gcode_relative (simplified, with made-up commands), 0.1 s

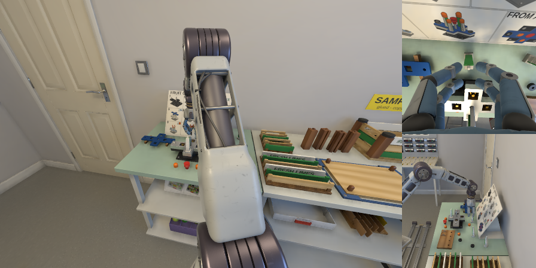R 784 -438 88, -1 0 -100, -86 -51 0, 24, tips 18 -20 147, 18 20 146, -18 20 146, -18 -20 147. Base. Head -52 31. Camera 295 119 511, 52 -68 -51, -79 -61 0

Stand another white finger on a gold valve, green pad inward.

G91 G1 X0.2 Y-0.6 Z-0.9 A0.0 B0.0 C0.0 S24.0
